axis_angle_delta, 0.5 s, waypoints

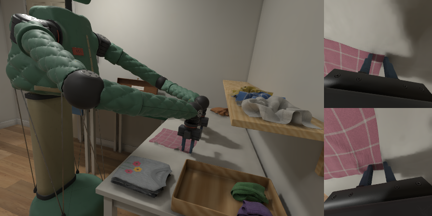R 828 -36 793, -3 0 -100, 99 -12 -3, 31. L 847 183 794, -2 0 -100, 100 -3 -2, 32. Base. Camera 931 -849 1213, -29 92 -25, 94 32 8

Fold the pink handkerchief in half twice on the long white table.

right position: -0.8 0.0 -0.2; rotation: 0.31 0.93 -0.19 0.1; gripper: 1.5
left position: -0.8 0.0 -0.3; rotation: 0.50 0.87 0.00 0.5; gripper: 1.4
base: 0.0 0.0 0.0
